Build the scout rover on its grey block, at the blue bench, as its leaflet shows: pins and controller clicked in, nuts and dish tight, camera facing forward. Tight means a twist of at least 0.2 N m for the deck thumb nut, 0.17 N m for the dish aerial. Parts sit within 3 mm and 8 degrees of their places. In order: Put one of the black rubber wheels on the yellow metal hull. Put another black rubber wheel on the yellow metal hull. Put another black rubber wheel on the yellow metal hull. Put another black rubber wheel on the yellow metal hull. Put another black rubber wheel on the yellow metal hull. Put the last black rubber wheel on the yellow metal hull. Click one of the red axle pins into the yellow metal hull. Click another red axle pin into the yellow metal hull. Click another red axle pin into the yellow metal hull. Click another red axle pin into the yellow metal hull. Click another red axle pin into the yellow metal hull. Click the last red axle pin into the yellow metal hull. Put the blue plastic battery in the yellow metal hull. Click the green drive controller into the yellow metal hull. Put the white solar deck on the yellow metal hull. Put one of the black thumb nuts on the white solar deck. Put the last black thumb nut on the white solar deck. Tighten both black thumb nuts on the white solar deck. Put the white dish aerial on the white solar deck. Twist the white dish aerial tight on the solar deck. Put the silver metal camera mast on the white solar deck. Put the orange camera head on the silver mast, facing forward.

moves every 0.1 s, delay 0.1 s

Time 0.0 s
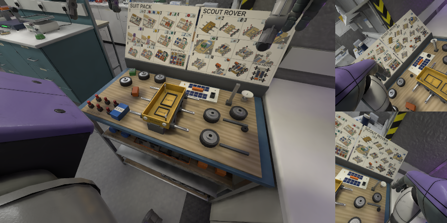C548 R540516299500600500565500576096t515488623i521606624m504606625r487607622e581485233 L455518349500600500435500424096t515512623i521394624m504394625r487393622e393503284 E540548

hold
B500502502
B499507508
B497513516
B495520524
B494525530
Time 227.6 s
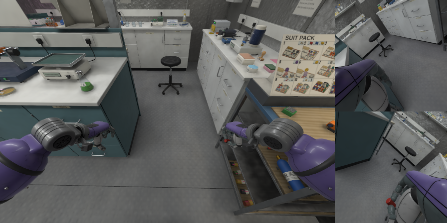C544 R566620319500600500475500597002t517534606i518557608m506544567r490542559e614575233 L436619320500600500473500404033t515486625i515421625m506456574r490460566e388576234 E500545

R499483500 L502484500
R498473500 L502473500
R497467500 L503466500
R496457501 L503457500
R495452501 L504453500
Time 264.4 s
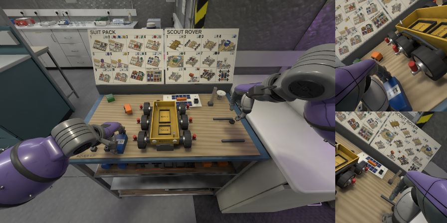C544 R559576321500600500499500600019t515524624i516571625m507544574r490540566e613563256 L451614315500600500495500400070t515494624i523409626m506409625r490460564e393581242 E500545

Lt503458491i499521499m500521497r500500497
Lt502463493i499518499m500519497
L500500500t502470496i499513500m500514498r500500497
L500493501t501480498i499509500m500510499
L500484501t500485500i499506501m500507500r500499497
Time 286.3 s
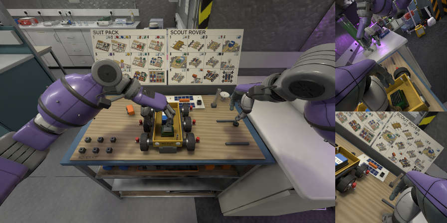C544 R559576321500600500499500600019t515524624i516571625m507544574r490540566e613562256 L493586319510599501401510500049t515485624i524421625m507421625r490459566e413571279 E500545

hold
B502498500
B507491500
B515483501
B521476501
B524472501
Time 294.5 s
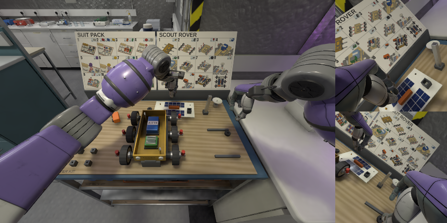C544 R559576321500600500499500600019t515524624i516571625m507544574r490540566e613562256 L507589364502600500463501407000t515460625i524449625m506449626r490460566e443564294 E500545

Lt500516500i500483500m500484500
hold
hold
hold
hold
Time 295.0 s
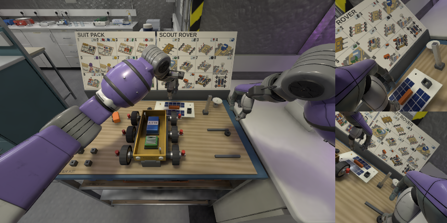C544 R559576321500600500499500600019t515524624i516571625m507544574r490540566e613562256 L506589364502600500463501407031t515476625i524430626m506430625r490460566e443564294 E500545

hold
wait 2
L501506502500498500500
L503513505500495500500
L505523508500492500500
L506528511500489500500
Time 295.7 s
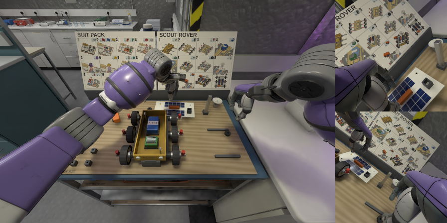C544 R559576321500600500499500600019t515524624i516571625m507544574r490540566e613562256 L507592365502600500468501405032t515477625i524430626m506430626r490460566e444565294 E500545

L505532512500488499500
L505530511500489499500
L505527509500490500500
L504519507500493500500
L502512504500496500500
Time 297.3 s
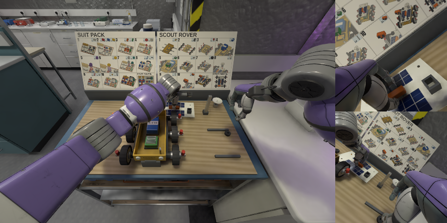C544 R559576321500600500499500600019t515524624i516571625m507544574r490540566e613563256 L510615371503600500490501401015t515468625i524439626m506438626r490460566e455572291 E500545

Lt500499500i500501500m500506500
Lt500495498i499503498m500502498r500500499
Lt501488496i498506497m500504497r500500497
Lt502483494i498508497m500505496
Lm500506497r500500497
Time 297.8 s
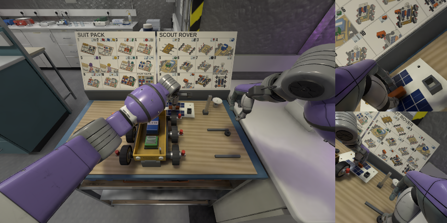C544 R559576321500600500499500600019t515524624i516571625m507544574r490540566e613562256 L510615371503600500490501401011t515467625i524442625m506442625r490460565e455572291 E500545

Lr500500497
Lt501485495
Lm499507497r500500497
hold
Lr500499497
L500495500
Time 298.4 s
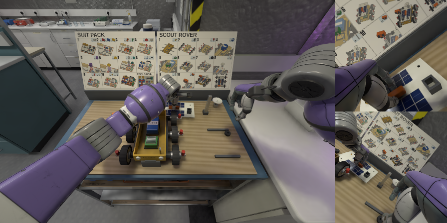C544 R559576321500600500499500600019t515524624i516571625m507544574r490540566e613562256 L510615371503600500490501401009t515466624i523442625m506442625r490459560e455572291 E500545

L500489500
L500481500500501500500r500499498
L500474499500503500500
L500466499500506500500e491485507
L499459498500508500500
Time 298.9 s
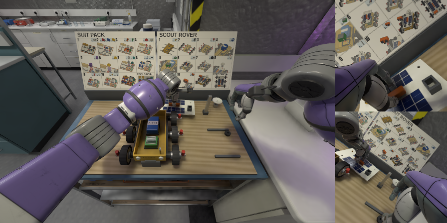C544 R559576321500600500499500600019t515524624i516571625m507544574r490540566e613562256 L510608371503600500488501401009t515466624i523442625m506442625r490458556e454570292 E500545

L497456494500512500500
L494460487500515500500
L491470481500518500500
L488480477500519500500
L487488474500519500500
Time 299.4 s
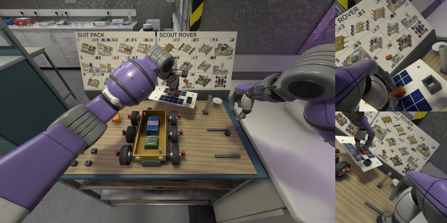C544 R559576321500600500499500600019t515524624i516571625m507544574r490540566e613563256 L508588366503600501465502406009t515466624i523442626m506442625r490458556e445564295 E500545

L487494473499519500500
L487498472499519501500
L486500472500519501500
L486501471500519500500
L486500471499519500500
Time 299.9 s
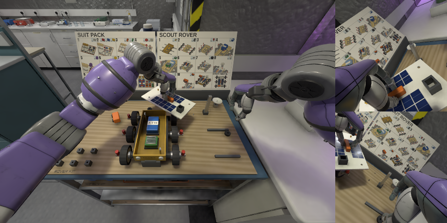C544 R559576321500600500499500600019t515524624i516571625m507544574r490540566e613563256 L501585352502600500435502424009t515466624i523442625m506442625r490458556e431567290 E500545

L486500472499519500500
L486500472500519500500e477501489
L486501471500520500500
L486500471499520500500
L487500472499519500500
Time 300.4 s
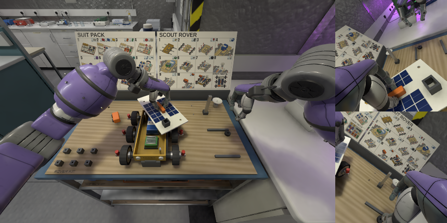C544 R559576321500600500499500600019t515524624i516571625m507544574r490540566e613563256 L493585337502600501413502450009t515466624i523442625m506442625r490458556e419569284 E500545

L488500474500519500500
L488500477500519500500
L489501479499519500500
L493502485499516501500
L497504492500514501500
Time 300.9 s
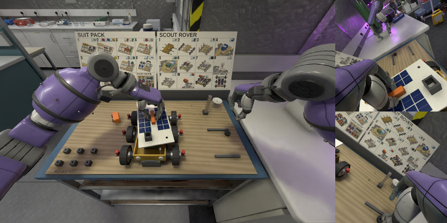C544 R559576321500600500499500600019t515524624i516571625m507544574r490540566e613563256 L487585324502600501401502484009t515466624i523442626m506442625r490458556e412569280 E500545

L499508497500510500500
L499514499499506500500
L499512500
L500505500
hold
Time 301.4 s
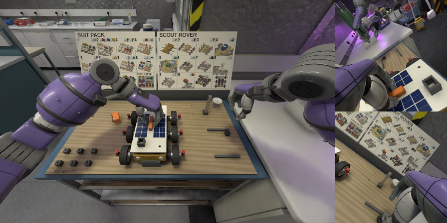C544 R559576321500600500499500600019t515524624i516571625m507544574r490540566e613563256 L486590322501600500400501499009t515466624i523442625m506442625r490458556e412571279 E500545

hold
hold
L500500499500501499500
L500501499499501498500
L500503500498501499500
L500504500
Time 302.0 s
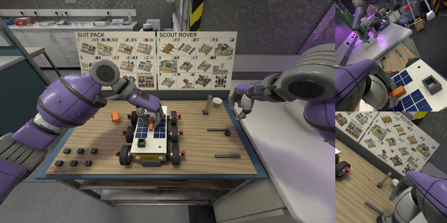C544 R559576321500600500499500600019t515524624i516571625m507544574r490540566e613563256 L486590321502600500400502500009t515466624i523442625m506442625r490458556e412571278 E500545

L500505500
L500505500
L500505500
L500505500
L500505500
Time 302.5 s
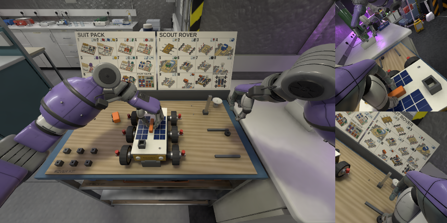C544 R559576321500600500499500600019t515524624i516571625m507544574r490540566e613563256 L486593321502600498400502501009t515466624i523442625m506442625r490458556e412572278 E500545

L500505500
hold
L500501500
hold
hold
L500499500
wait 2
L500500500
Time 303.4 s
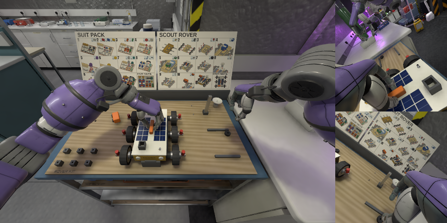C544 R559576321500600500499500600019t515524624i516571625m507544574r490540566e613563256 L486595321502600498400502501009t515466624i523442625m506442625r490458556e412573277 E500545

Lt501489497i499506498m500505498r500499500
L500501500t500496499i500502499m500502499r500499500
Lt500501500i500499500m500499500r500501500
Lt500501500r500501500
L500500500t500502500i500498500m500498500
L500497500t500502500i500497500m500497500
L500494500t500506500i500493500m500494500r500500502
L498487499t500508500i500490500m500491500r500501505
L496482497r500502506
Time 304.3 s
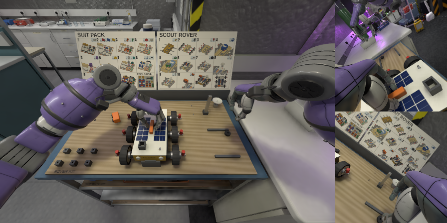C544 R559576321500600500499500600019t515524624i516571625m507544574r490540566e613563256 L486593321502600498400502501021t515471624i524436626m506436625r490458557e412573278 E500545

L489479493r500502506
L484479489i500499500r500501505
L484482489
L487487492
L493493496
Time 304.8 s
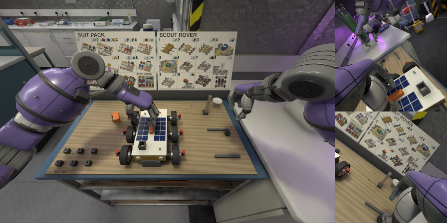C544 R559576321500600500499500600019t515524624i516571625m507544574r490540566e613563256 L479583317502600498400502500032t514477624i524430625m506430625r490460565e408569277 E500545

hold
Lr500500501
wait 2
B495505500
B487513500
B480522500
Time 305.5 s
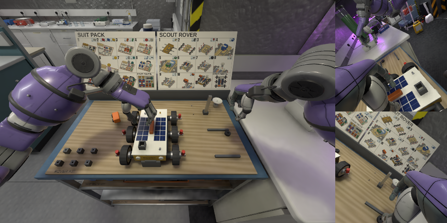C544 R559577321500600500499500600019t515524624i516571625m507544574r490540566e612562256 L478582316502600498400502500032t514477624i524430625m506430625r490460566e405568275 E500545

B475527500
B474528499
B478524499
B485516500
hold
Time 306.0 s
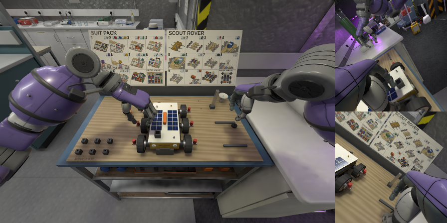C544 R559576321500600500499500600019t515524624i516571625m507544574r490540566e614563257 L478582317502600498400502501032t514477624i524430625m506430625r490460566e407568277 E500545

hold
hold
L501501502500497500500t501505500i500495500m500495500 B499501500
L499500502500493500500
L500500507500489500500
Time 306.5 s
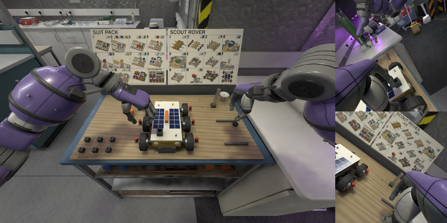C544 R559576321500600500499500600019t515524624i516571625m507544574r490540566e612562256 L478582317502600498400502499034t515477624i524429626m506429625r490460566e405568275 E500545

L503501515500486500500t500502500
L506503525500484501500
L507502531500483501500
L507502536501481500500
L508502539501481500500
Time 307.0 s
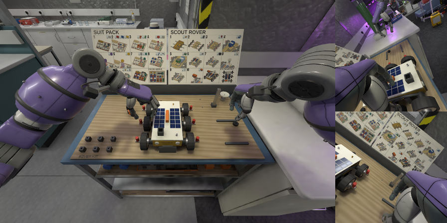C544 R559576321500600500499500600019t515524624i516571625m507544574r490540566e613562256 L480583325502600498403501477042t515482624i524425626m506425625r490460566e408568278 E500545

L509502542500481501500
L509502543500481501500
L509502543501481501500
L508502542501481501500
L509502543501481501500
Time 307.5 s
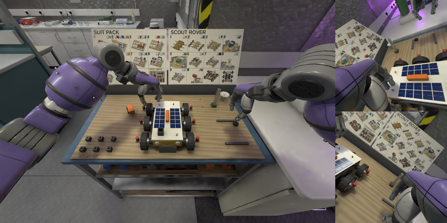C544 R559576321500600500499500600019t515524624i516571625m507544574r490540566e613563256 L485584348501600498419500442042t515482624i524425626m506425625r490460566e419565286 E500545

L509503544501480501500
L509503544501480500500
L509505542501481500500
L508510540502481501500
L508517536502481501500
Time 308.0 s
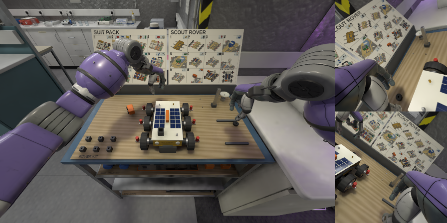C544 R559576321500600500499500600019t515524624i516571625m507544574r490540566e613563256 L490586371502600498444499417042t515482624i524425626m506425625r490460566e435560294 E500545

L506530527501482501500
L504541518501485501500
L501545509501489501500
L501541504501492501500
L500531501501495500500
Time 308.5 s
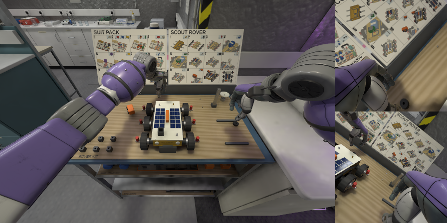C544 R559576321500600500499500600019t515524624i516571625m507544574r490540566e613563256 L492602384500600499470499405042t515482624i524425626m506425625r490460566e448561296 E500545

L500523500
L499513500
hold
hold
L500506499t500497500i500503500m500503500
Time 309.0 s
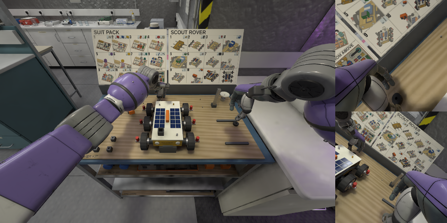C544 R559576321500600500499500600019t515524624i516571625m507544574r490540566e613563256 L492612384500600500474500403042t515482624i524425626m506425625r490460566e450565295 E500545

L499512499500500501500t500494500i500505500m500505500
L499514499i500505500
L500511499t500495500i500505500m500505500
L500506500t500496500i500505500m500505500
L500502500t500496500i500505500m500505500
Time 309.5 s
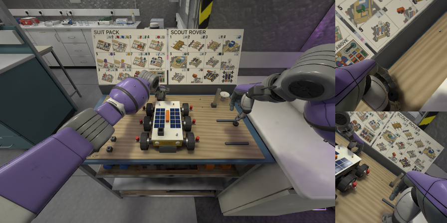C544 R559576321500600500499500600019t515524624i516571625m507544574r490540566e613563256 L492617383500600500474500403030t515475624i524431626m506431625r490460566e451566294 E500545

Lt500496500i500506500m500505500
Lt500496500i500506500m500505500
Lt500495500i500506500m500505500
Lt499500500m501500500
Lt500494499i500502499m500502499r500500499
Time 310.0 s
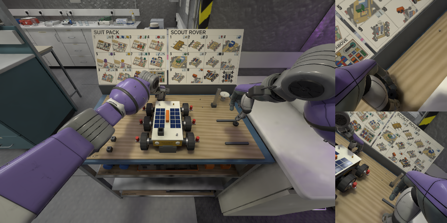C544 R559576321500600500499500600019t515524624i516571625m507544574r490540566e613563256 L492617384500600500474500404020t515472625i524438626m506437626r490460566e451566294 E500545

Lt501488496i499504498m500505497r500500497
Lt502484495i499506498m500507497
Li499506498m500507497r500500497
Lt501486496i499508498m500508497r500500497
hold
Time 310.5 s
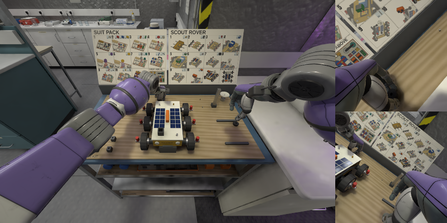C544 R559576321500600500499500600019t515524624i516571625m507544574r490540566e613563256 L492617384500600500474500403017t516470624i524439626m507437625r490460563e451566294 E500545

L500499500m499508497r500500497
L500493500
L500486500r500499497e494494503
L500478500
L500472500500499500500
